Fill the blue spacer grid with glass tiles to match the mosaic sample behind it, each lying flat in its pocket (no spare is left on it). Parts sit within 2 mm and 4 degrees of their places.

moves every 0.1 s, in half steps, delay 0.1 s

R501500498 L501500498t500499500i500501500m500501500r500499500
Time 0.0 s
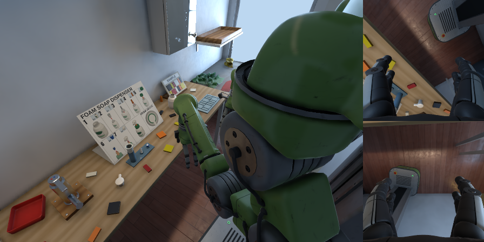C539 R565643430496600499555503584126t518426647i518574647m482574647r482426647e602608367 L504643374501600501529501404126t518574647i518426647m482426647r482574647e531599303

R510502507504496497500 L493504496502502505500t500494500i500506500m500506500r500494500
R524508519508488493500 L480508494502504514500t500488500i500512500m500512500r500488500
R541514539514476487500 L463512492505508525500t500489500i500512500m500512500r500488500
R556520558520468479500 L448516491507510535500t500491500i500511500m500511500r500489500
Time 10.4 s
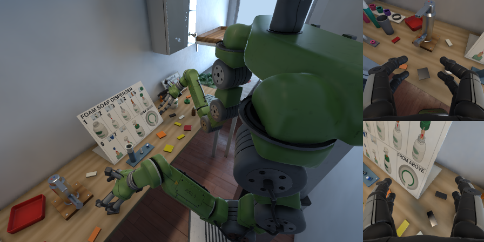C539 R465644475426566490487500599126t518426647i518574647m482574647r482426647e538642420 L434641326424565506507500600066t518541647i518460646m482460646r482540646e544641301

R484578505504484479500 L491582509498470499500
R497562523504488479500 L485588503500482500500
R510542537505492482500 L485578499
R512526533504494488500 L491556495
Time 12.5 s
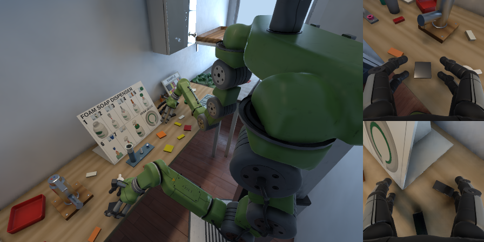C539 R464671481441579483473500596126t518426647i518574647m482574647r482426647e535641425 L430664327425566490486500599066t518541647i518460646m482460646r482540646e544643301

R497500480
R498500481
R499498488
R500494496
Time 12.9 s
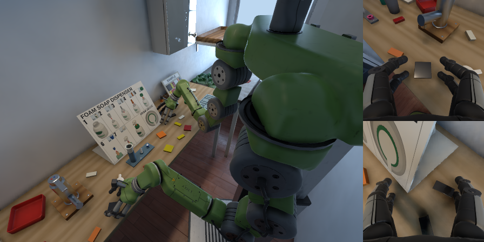C539 R463671477441579484473500596126t518426647i518574647m482575646r482426647e535642422 L430665327425566490486500599066t518541647i518460646m482460646r482540646e544643301

R502486501
R504478502
R502484501
R501494498
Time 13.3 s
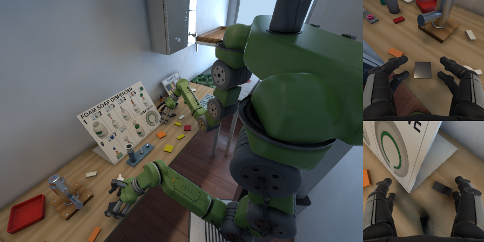C539 R463669477441579484473500596126t518426647i518574647m482574646r482426647e535642423 L430665327425566490486500599066t518541647i518460646m482460646r482540646e544643301

hold
hold
R504492500t500503500i500497500m500497500r500503500
R506484501t500508500i500492500m500491500r500508500
R506476501500496500500t500512500i500488500m500488500r500512500
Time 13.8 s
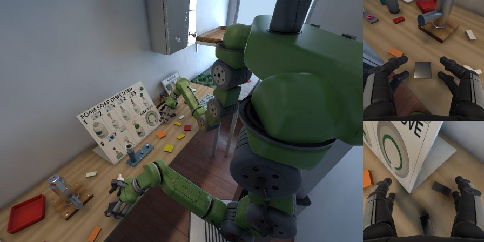C539 R463668477441579484473500596126t518427647i518573647m482573647r482427647e535642423 L430665327425566490486500599066t518541647i518460646m482460646r482540646e544643301

R507474504501492498500t500510500i500489500m500489500r500511500
R504478509501486498500t500508500i500489500m500489500r500511500
R501482512502480496500t500506500i500489500m500489500r500511500
R497490510500478496500t500505500i500489500m500489500r500511500
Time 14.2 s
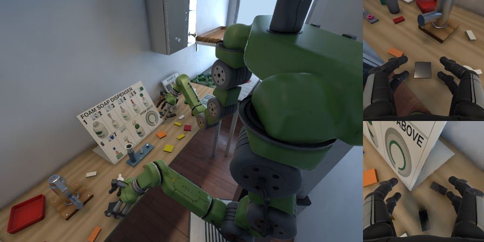C539 R464663478443580480467500594103t518440647i518559647m482559647r482441647e533640427 L430664327425566490486500599066t518541647i518460646m482460646r482540646e544643301

R497492510502478496500t500506500i500489500m500489500r500511500
R497494510502480496500t500507500i500489500m500489500r500511500
R498494508502480496500t500508500i500489500m500488500r500511500
R498496508502478496500t500508500i500489500m500488500r500511500
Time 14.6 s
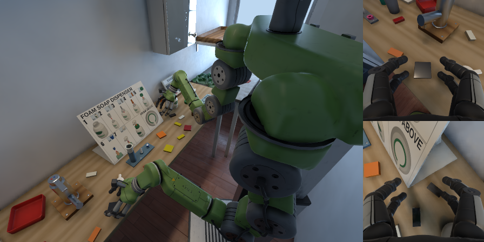C539 R463661481449581472452500588082t518448647i518545647m482546647r482454647e529636434 L430665327425566490486500599066t518541647i518460646m482460646r482540646e544643301

R498496508504478497500t500509500i500488500m500488500r500512500
R496496507504480497500t500509500i500490500m500494500r500511500
R496498507505480496500t500509500i500494500m500495500r500505500
R495498509505478496500t500512500i500496500m500496500r500504500
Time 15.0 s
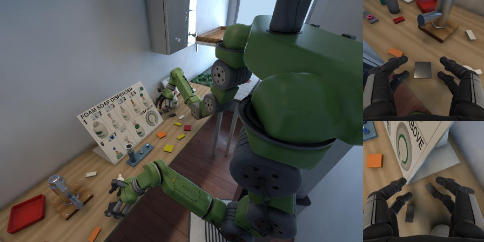C539 R462661483456583466439500579057t518459647i518532647m482533647r482468647e526632439 L430664327425566490486500599066t518541647i518460646m482460646r482540646e544643301

R495498509502480496500t500504499i500493498m500492498r500507498
R498498508502480496500t500514496i500477493m500476493r500524493
R498498508504478497500t500504500i500501500m500499500r500499500
R496498507505478498500t500510498i500492498m500492498r500508498
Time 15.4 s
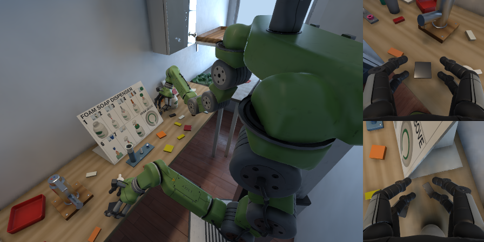C539 R461661485465585461427501568036t518470646i518522645m482522645r482478645e522627445 L430665327425566490486500599066t518541647i518460646m482460646r482540646e544643301

R496500507504480497500t500497502i500512503m500512503r500488503
R498500508504480497500t500497501
R498498508505480498500
R497500505505480498500
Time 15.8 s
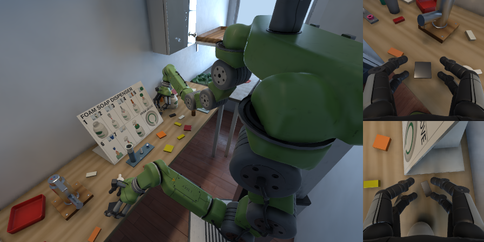C539 R461661487473587458417500555036t518473646i518525646m482525646r482475646e518622449 L430665327425566490486500599066t518541647i518460646m482460646r482540646e544643301

R497500505504478497500
R497502505504478497500e482468513 Le499502502
R498502508504480500500
R497506505504480500500
